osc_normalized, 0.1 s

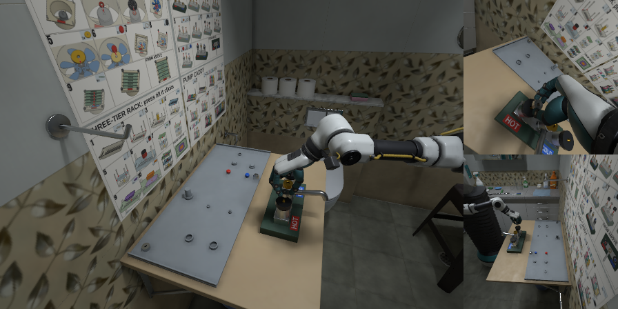R 459 -476 160, -1 0 -100, 100 -10 -1, 16, tips 16 30 124, 25 61 126, 7 61 125, -10 43 56, -22 41 51. Base. Camera 560 57 638, 9 -83 -55, -100 -8 -3

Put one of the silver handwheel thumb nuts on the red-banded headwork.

[0.000, 0.000, 0.000, 0.006, -0.005, 0.228, 0.97, 0.000, 0.000, 0.000, 0.000, 0.000, 0.000, 0.000, 0.000, 0.000, 0.000, 0.000, 0.000, 0.000, 0.000, 0.000, 0.000, 0.000, 0.000]
